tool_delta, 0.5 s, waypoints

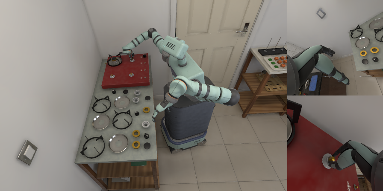R -222 1035 1502, 0 100 0, 36 0 93, 9, tips 13 24 104, 13 54 105, 6 36 62. L 26 733 525, 0 100 0, 86 0 50, 81, tips 13 10 103, 18 -89 104, 3 -90 105. Base. Camera 1118, -7 73 68, 100 9 0

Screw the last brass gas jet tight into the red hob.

R500500500500500376501t500500500i500500500m500500500 L500500500 B500500500
